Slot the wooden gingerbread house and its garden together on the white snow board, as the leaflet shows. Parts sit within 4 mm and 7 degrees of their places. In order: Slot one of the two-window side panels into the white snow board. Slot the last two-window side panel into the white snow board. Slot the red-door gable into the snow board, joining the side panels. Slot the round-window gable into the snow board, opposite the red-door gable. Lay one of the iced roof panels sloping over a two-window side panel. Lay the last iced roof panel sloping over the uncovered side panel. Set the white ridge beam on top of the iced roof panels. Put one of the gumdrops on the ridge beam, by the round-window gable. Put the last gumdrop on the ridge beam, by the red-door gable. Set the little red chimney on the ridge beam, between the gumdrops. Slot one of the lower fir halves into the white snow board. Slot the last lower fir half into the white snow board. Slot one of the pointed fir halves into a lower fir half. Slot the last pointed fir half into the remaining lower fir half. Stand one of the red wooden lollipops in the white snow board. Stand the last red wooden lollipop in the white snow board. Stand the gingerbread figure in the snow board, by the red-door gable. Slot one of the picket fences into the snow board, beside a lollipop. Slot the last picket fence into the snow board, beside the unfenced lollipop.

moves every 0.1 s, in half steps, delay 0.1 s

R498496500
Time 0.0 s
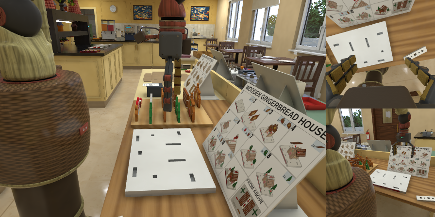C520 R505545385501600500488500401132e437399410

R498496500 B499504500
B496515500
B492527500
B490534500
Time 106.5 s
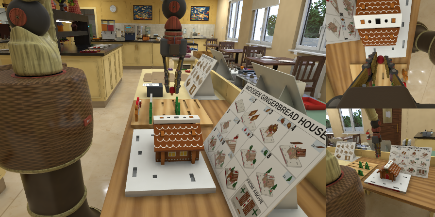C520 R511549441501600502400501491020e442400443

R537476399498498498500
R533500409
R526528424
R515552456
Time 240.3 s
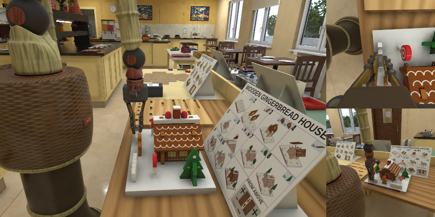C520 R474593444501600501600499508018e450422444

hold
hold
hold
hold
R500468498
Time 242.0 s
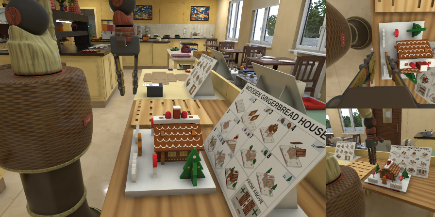C520 R469548431502600501600497508035e411392441

R500498498500500502540
R498496498500500500540
R496496499500500500540
R496496499500500500540
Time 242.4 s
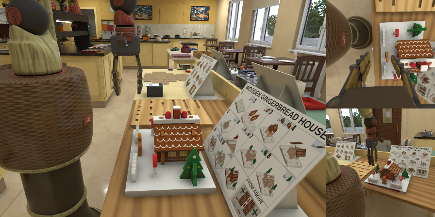C520 R470548431502600501600498508069e411392441

R498498498500500500540
R500498498500500500540
R500498498500500500540
hold
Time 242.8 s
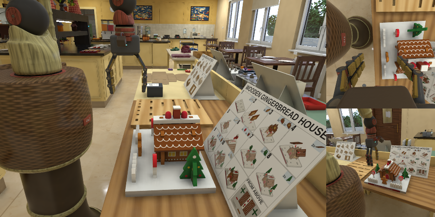C520 R469548431501600501600499508105e411392441

hold
hold
hold
hold
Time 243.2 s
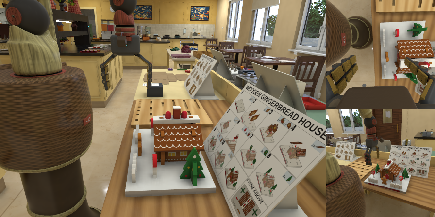C520 R469548431501600501600499508132e411392441

hold
hold
hold
hold
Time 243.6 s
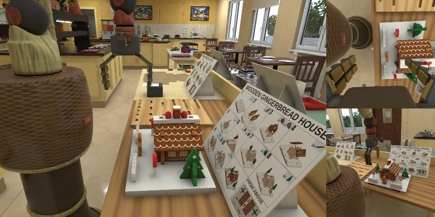C520 R470548431501600501600499508132e411392441

hold
hold
hold
hold
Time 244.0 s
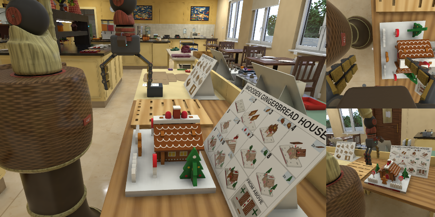C520 R469548431501600501600499508132e411392441

done
